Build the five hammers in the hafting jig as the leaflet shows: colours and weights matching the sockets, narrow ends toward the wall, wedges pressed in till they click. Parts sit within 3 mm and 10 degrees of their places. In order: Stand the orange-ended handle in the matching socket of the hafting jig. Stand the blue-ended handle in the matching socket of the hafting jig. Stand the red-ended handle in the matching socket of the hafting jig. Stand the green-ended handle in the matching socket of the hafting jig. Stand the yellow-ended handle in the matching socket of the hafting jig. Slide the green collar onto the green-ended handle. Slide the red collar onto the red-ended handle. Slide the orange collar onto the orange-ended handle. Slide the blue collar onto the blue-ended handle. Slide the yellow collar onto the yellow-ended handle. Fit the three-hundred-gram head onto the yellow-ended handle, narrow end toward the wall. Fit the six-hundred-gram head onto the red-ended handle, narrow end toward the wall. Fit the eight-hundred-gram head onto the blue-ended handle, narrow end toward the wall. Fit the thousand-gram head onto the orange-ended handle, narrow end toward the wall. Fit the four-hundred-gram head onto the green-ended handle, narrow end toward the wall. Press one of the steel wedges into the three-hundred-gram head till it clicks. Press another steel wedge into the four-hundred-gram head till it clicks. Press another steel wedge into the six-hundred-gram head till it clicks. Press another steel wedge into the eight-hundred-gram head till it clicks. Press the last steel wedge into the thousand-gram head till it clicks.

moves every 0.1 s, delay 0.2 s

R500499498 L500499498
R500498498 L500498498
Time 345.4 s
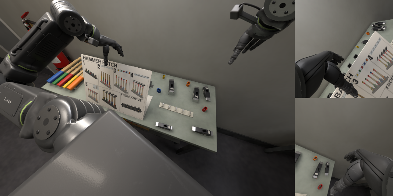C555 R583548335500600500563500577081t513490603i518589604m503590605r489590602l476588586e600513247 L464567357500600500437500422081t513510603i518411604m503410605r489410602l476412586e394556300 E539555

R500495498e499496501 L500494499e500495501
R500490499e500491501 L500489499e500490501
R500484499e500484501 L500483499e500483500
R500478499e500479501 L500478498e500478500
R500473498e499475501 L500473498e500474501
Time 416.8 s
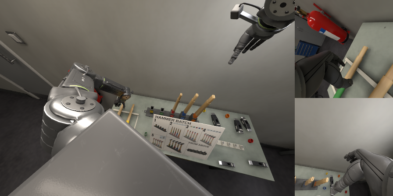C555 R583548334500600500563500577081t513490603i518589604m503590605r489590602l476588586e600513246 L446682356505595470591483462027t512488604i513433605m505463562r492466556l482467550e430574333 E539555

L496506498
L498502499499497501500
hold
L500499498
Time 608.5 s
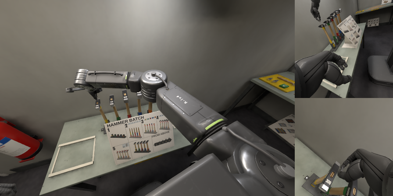C544 R426600359498600498470502595003t513528604i513549605m505538553r492535547l482535543e509551323 L372628250531592477449496414023t513479605i520442605m505443605r492466555l482467549e381553186 E475544

R502500499
R502500499
hold
hold
hold
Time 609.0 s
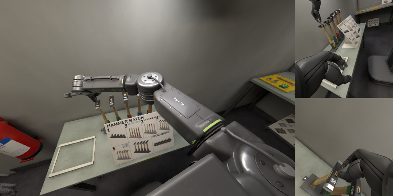C544 R424603358500600500472500596003t513528604i513549605m505538553r492535547l482535543e507552321 L372628250531592477449496414023t513479605i520442605m505443605r492466555l482467549e381554186 E475544

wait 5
R503499499
hold
hold
hold
hold
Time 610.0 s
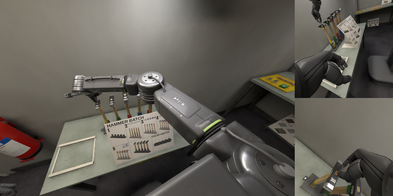C544 R425603358500600500472500596003t513528604i513549605m505538553r492535547l482535543e507552322 L372628250531592477449496414023t513479605i520442605m505443605r492466555l482467549e381554186 E475544

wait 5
R502500499500501500500
R503502497501502500500
R503504496502502501500
R503505496
R502506498
R502506499
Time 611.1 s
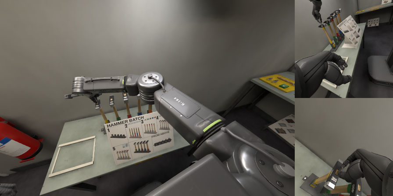C544 R425604357500600501473499596003t513528604i513549605m505538553r492535547l482535543e508553322 L372628250531592477449496414023t513479605i520442605m505443605r492466555l482467549e381554186 E475544

hold
hold
hold
Rt502513496r500501499
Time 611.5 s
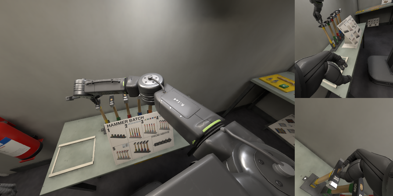C544 R425606357499600502474498596003t513528604i513549605m505538553r492535547l482535543e508554322 L372628250531592477449496414023t513479605i520442605m505443605r492466555l482467549e381554186 E475544

hold
R502501499
R502502499
R501503499
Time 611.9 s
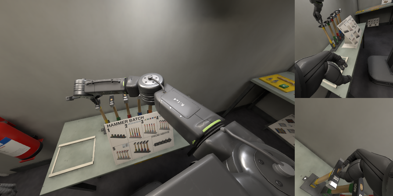C544 R425606357499600502474498596004t513527604i513549605m505538553r492536547l482535543e508554322 L372628250531592477449496414023t513479605i520442605m505443605r492466555l482467549e381554186 E475544

R501503500
R501504500
R502504500
hold
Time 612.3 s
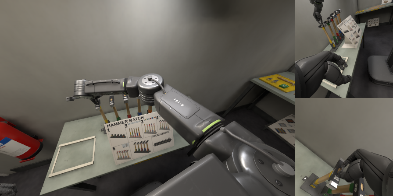C544 R425607357499600502474498596003t513528604i513549605m505538553r492536547l482535543e508554322 L372628250531592477449496414023t513479605i520442605m505443605r492466555l482467549e381554187 E475544

R502503499
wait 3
R501501500t501508498i501492498
R502500500t500501500i500499500
R502499500t500499500i500501500
R502498500t500499500i500501500
R506490500t500498500i500502500
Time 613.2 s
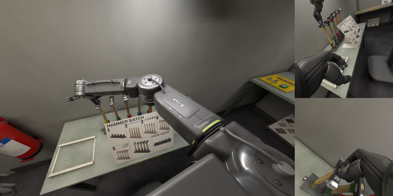C544 R425607357499600502474498596004t513527604i513549605m505538553r492536547l482535543e507555322 L372628250531592477449496414023t513479605i520442605m505443605r492466555l482467549e381554187 E475544

R512481503500498501500t500498500i499502500e512483508
R529475508501495502500t500494500i499507500m500499502r500500501l500499502e533476518
R547475515500492504500t500495500m500499503r500499503l501498503e554476526
R560477519500490505500t500497500i500505500m500499506r500498506l500499504e571481527
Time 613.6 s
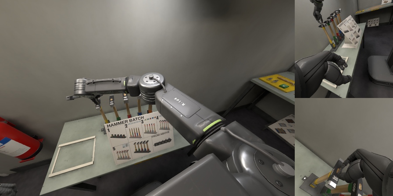C544 R427604357499600502473498596008t513525604i513552606m505538553r492536547l482535543e510553323 L372629250531592477449496414023t513479605i520442605m505443605r492466555l482467549e381554186 E475544

R566477521499490505500m500500504r500500504
R566478521499490505500m500500502r500500502l500500501
R566478520499491505500m500500502r500500502l500500501
R565478520499492505500l500500501
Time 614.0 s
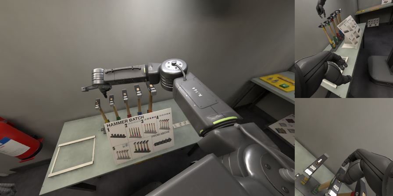C544 R443595363493600503464495593015t513520604i513559606m505537558r492534552l482534547e531544331 L372627250531592477449496414023t513479605i520442605m505443605r492466555l482467549e381553186 E475544

R566479520499493505500m500500502
R567480520499494504500m500500502r500500502l500500501
R568481520499495504500
R569484519498496503500m500500502
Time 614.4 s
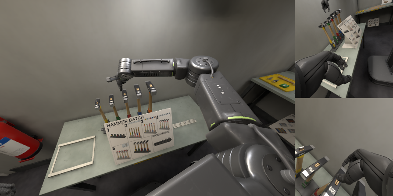C544 R465588370487599501455493589015t513520604i513559606m505537560r492534554l482534548e556543333 L372627250531592477449496414023t513479605i520442605m505443605r492466555l482467549e381553186 E475544

R569486518498497503500l501499502
R570491516498498502500e552501478
R570496514498500501500
R570504510498502500500
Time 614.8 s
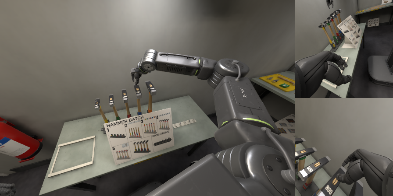C544 R487582376483598499451492587015t513520604i513559606m505536562r492534555l482533549e577544328 L372627250531592477449496414023t513479605i520442605m505443605r492466555l482467549e381553186 E475544

R569512507498503499500
R566521502498505499500
R563529499498506498500
R558538495498507497500
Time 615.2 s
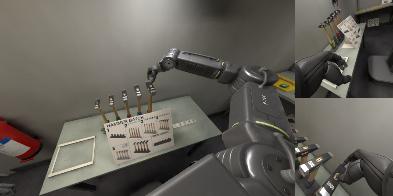C544 R508582380481598497451493587015t513520604i513559606m505536562r492534555l482533550e594546319 L372628250531592477449496414023t513479605i520442605m505443605r492466555l482467549e380553186 E475544

R553543492498507496500
R548548490499507495500
R545551488499506495500
R542555487500505495500
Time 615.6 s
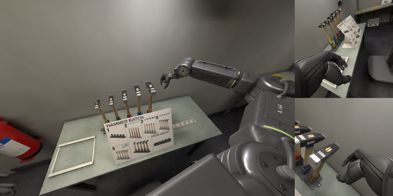C544 R531595379484599497458496591015t513520604i513559606m505536562r492534555l482533550e605550309 L372628250531592477449496414023t513479605i520442605m505443605r492466555l482467549e380554186 E475544

R539556487500505496500
R537558486500505496500
R535558486500505496500
R533559485500504496500
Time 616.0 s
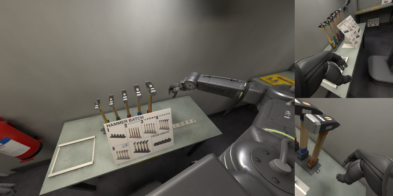C544 R545611376488599497464499593015t513520604i513559606m505536562r492534555l482533550e610553302 L372628250531592477449496414023t513479605i520442605m505443605r492466555l482467549e380554186 E475544

R532560485501503496500
R531560486501503496500
R530561486501502496500
R529562486501502496500e492514509
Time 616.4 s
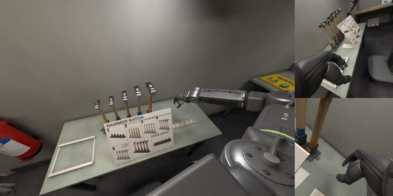C544 R556631371493600497469500595015t513520604i513559606m505536562r492534555l482533550e612555299 L372628250531592477449496414023t513479605i520442605m505443605r492466555l482467549e380554186 E475544

R527562487502502497500e489519511
R524561488502501497500
R521559489
R515550491501500498500
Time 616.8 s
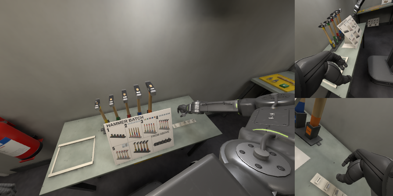C544 R568655366498600499472500596015t513520604i513559606m505536562r492534555l482533550e610560302 L372628250530593477449496414023t513479605i520442605m505443605r492466555l482467549e380554186 E475544

R510538494
R505522497
hold
hold
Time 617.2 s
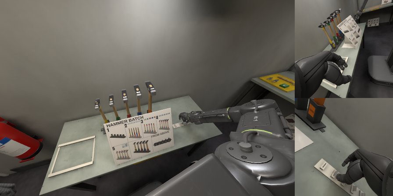C544 R574674363500600500472500596015t513520604i513559606m505536562r492534555l482533550e606570304 L372628250530593477449496414023t513479605i520442605m505443605r492466555l482467549e380554186 E475544

hold
hold
hold
hold
R499499499
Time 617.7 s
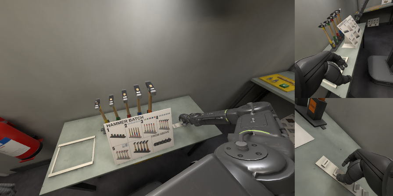C544 R574676363500600500472500596015t513520604i513559606m505536562r492534555l482533550e605573304 L372628250531592477449496414023t513479605i520442605m505443605r492466555l482467549e380554186 E475544

hold
hold
R500500500
hold
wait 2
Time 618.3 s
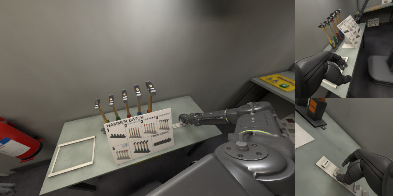C544 R574676363500600500472500596015t513520604i513559606m505536562r492534555l482533550e605573304 L372628250531592477449496414023t513479605i520442605m505443605r492466555l482467549e380554186 E475544

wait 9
R501506499t500504501i500494500
R501511498499500500500
R501511498t500505500i500494500
Rt500506500i501493500
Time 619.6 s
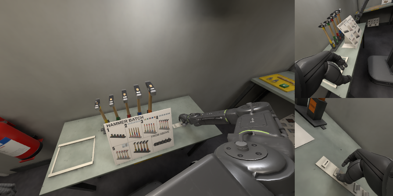C544 R574677363500600500472500596012t513522605i513556606m505536562r492534555l482533550e605573304 L372628250531592477449496414023t513479605i520442605m505443605r492466555l482467549e380554186 E475544

R500502499t500506500i501493500
Rt500505500
Rt500504498i501494498
Rt501509497i502489496m500500498r500500499l500500498
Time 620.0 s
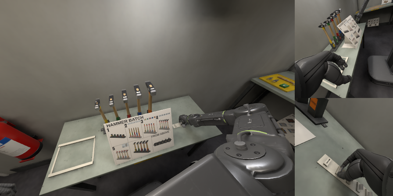C544 R574680363500600499472501596004t513527605i513551607m505537562r492534555l482533550e604575304 L372628250531592477449496414023t513479605i520442605m505443605r492466555l482467549e380554186 E475544

Rt501514495i502484494m500500497r500500497
R500498499i502485494l501500498
R500488500m500500497r500500498l501500498
R499476501501500501500r500500498
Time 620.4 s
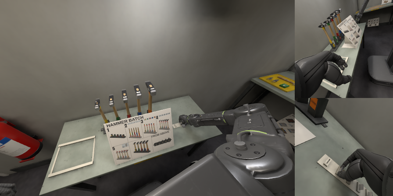C544 R574680363500600499472501596003t513528605i513549606m506537560r492534553l482533549e604575304 L372628250531592477449496414023t513479605i520442605m505443605r492466555l482467549e380554186 E475544

R493462507501500502500m500500497r500500498l500500498
R485452514501499504500r500500498l500500498
R479445520501499505500
R476441522501499506500m500500498r500500498l500500498
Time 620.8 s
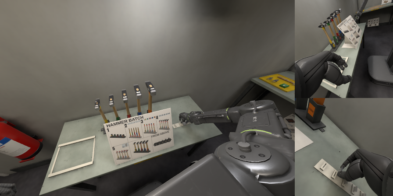C544 R573673364500600500472500596003t513527605i513549606m506537557r492534551l483533547e606570304 L372628250531592477449496414023t513479605i520442605m505443605r492466555l482467549e380554186 E475544

R475440522501499505500
R475439522501500505500e503476502
R474440521500500505500t502514495m500501498r500501498l500501499
R473439520500501505500
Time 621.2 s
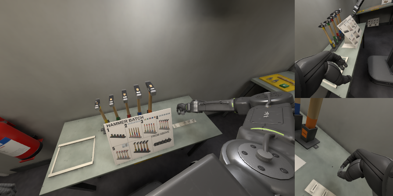C544 R564651372493600502471496596003t513527605i513549606m506537555r492534549l482533544e608560304 L372628250531592477449496414023t513479605i520442605m505443605r492466555l482467549e380554186 E475544

R472439519499501505500
R471439518499502504500
R470440516499502504500r499501499l500501500
R468440514499502503500
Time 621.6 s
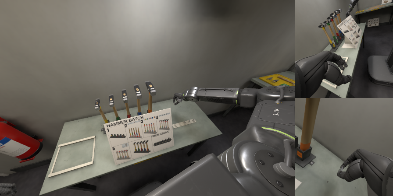C544 R555630379488599502473495596003t513527604i513549606m506538553r492535547l482534543e609554304 L372628250531592477449496414023t513479605i520442605m505443605r492466555l482467549e380554186 E475544

R465441513499503503500
R463442511499503503500
R460444509499504502500e481483519
R458446506498504501500e477479521
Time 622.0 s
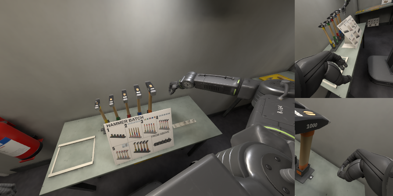C544 R543610385484599501476495597003t513527604i513549606m506538553r491536547l482535543e606551307 L372628250530592477449496414023t513479605i520442605m505443605r492466555l482467549e380554186 E475544

R454449503498504500500
R450453499498503500500
R445458495498503499500
R441464491498503499500
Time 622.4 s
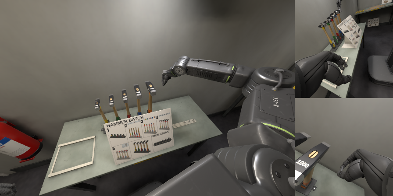C544 R528591387483599499480497598003t513527604i513549606m506538553r491536547l482535543e599544314 L372628250531592477449496414023t513479605i520442605m505443605r492466555l482467549e380553186 E475544

R438472487498502498500
R436480483499501497500e451480522
R435488481499500496500e447481520
R435494479500499496500e444485518
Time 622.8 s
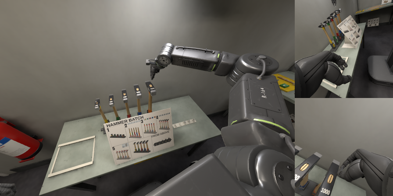C544 R508580384485599497484500599003t513527604i513549606m506538553r491536547l482535543e586537322 L372627250530592477449496414023t513479605i520442605m505443605r492466555l482467549e380553186 E475544

R435502477500498496500e443489515
R436508476500498496500e441494512
R437513475501497496500e440497509
R438517475501496496500e440503506
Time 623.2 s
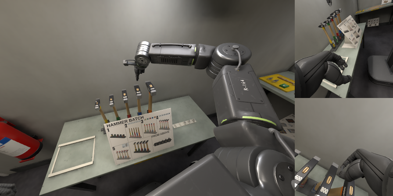C544 R488578379489599497483501599003t513527604i513549606m506538553r491536547l482535543e568532329 L372628250530592477449496414023t513479605i520442605m505443605r492466555l482467549e381553186 E475544

R440522475502495496500e440506503
R442527476502495496500e441509499
R446531478502495497500
R452534480502495497500
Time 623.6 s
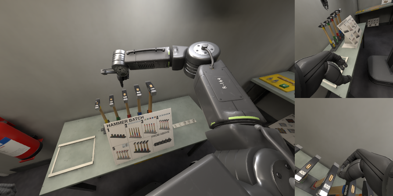C544 R463585369496600497478502598003t513527604i513549606m506538553r491536547l482535543e548532331 L372628250531592477449496414023t513479605i520442605m505443605r492466555l482467549e381553186 E475544

R465533485502496498500
R479529490
R491519495
R498509497501499501500
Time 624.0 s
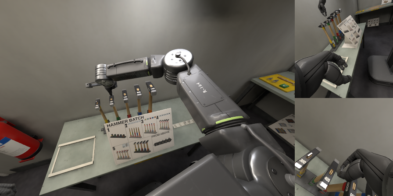C544 R449595364500600499473501596003t513527604i513549606m506538553r491536547l482535543e530537330 L372628250531592477449496414023t513479605i520442605m505443605r492466555l482467549e381553186 E475544

hold
hold
hold
hold
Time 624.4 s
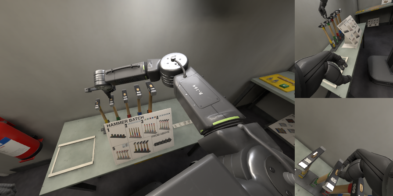C544 R446600362500600500472500596003t513527604i513549606m506538553r491536547l482535543e527540330 L372628250531592477449496414023t513479605i520442605m505443605r492466555l482467549e381553186 E475544

hold
R503499500
hold
R503499500
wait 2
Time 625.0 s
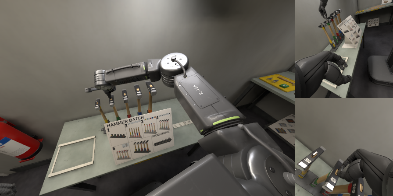C544 R446600363500600500472500596003t513527604i513549606m506538553r491536547l482535543e528540330 L372628250531592477449496414023t513479605i520442605m505443605r492466555l482467549e381553186 E475544

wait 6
R502500500499501500500
R502502500499503501500
R503504500499504502500
R502506499
R502506499
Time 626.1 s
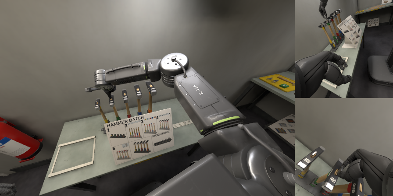C544 R446600363500600499473501596003t513527604i513549606m506538553r491536547l482535543e528540330 L372628250531592477449496414023t513479605i520442605m505443605r492466555l482467549e381553186 E475544

R502505499500500500500
R502503500
hold
hold
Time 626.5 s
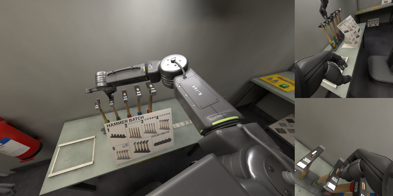C544 R446602363498600499476501597003t513527604i513549606m506538553r491536547l482535543e528541330 L372628250531592477449496414023t513479605i520442605m505443605r492466555l482467549e381553186 E475544

hold
hold
R501500499
R501502499
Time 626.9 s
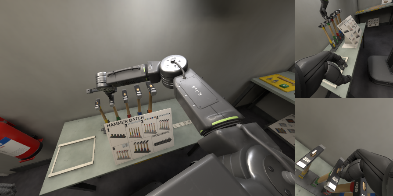C544 R447603363498600499476501597003t513527604i513549606m506538553r491536547l482535543e528542330 L372628250531592477449496414023t513479605i520442605m505443605r492466555l482467549e381553186 E475544

R501503499
R502503499
R502504499
R502505500
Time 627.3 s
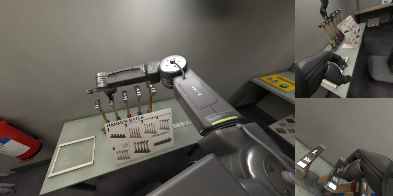C544 R446603363498600499476501597003t513527604i513549606m506538553r491536547l482535543e527542330 L372628250531592477449496414023t513479605i520442605m505443605r492466555l482467549e381553186 E475544

hold
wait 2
R502501499t501508498i501493498
R502500499t500501500i500499500
Rt500499500i500501500
